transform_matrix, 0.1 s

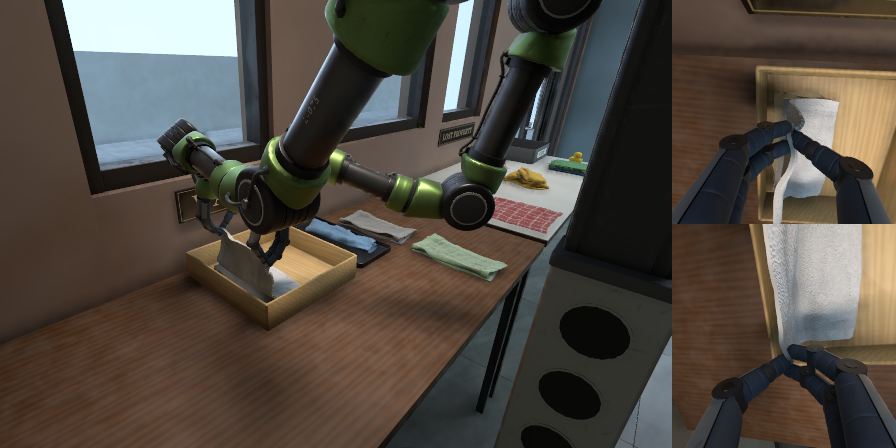R 455 101 148, 5 18 -98, -6 -98 -18, 0, tips 0 -2 143, 12 12 144, -12 5 146. L 653 89 148, 5 3 -100, -7 -100 -3, 0, tips 0 14 143, 12 -1 145, -12 1 144. Base. Camera -100 554 546, 57 -71 -41, -77 -64 4
right matrix: 0.997 -0.057 0.046 0.455 -0.065 -0.981 0.181 0.101 0.035 -0.183 -0.982 0.148; gripper: 0.000; thumb: 0.000 -0.002 0.143; index: 0.012 0.012 0.144; middle: -0.012 0.005 0.146
left matrix: 0.996 -0.068 0.054 0.653 -0.070 -0.997 0.028 0.089 0.052 -0.032 -0.998 0.148; gripper: 0.000; thumb: 0.000 0.014 0.143; index: 0.012 -0.001 0.145; middle: -0.012 0.001 0.144
base: 0.000 0.000 0.000

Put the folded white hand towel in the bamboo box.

right matrix: 0.998 -0.053 0.045 0.455 -0.061 -0.979 0.194 0.084 0.034 -0.197 -0.980 0.137; thumb: 0.000 0.021 0.127; index: 0.012 -0.003 0.138; middle: -0.012 -0.017 0.134
left matrix: 0.996 -0.068 0.055 0.652 -0.071 -0.996 0.061 0.072 0.050 -0.064 -0.997 0.137; thumb: 0.000 -0.010 0.130; index: 0.012 0.019 0.134; middle: -0.012 0.019 0.134
